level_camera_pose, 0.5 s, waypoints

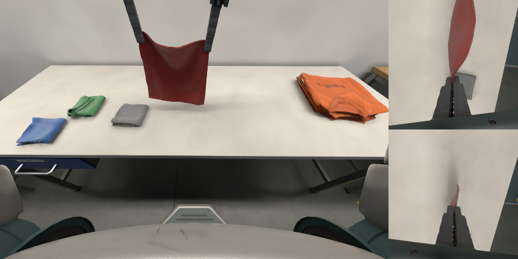R 49 183 513, -14 99 2, -6 1 -100, 3. L -185 157 517, 1 100 2, 25 2 -97, 3. Base. Head 0 52. Camera 1289, 0 79 61, 100 0 0
R512546378486599502494501400003 L454539379501600502525502403003 B500500500 E500500

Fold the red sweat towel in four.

R513543378500600501501501400001 L452542378500600500501500400000
